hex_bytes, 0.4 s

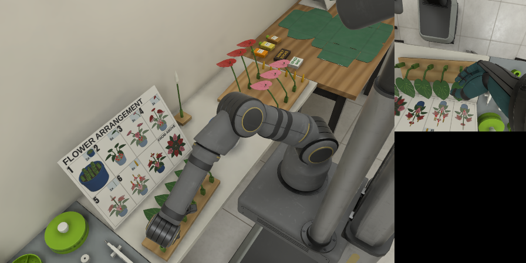R -136 843 441, -19 43 88, 10 90 -41, 18, tips 13 24 105, 18 54 105, 4 54 105. Base. Camera 980, -5 74 67, 100 7 0

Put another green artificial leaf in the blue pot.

6268C879A91050D6ADC61800800800800800800800800800800800800
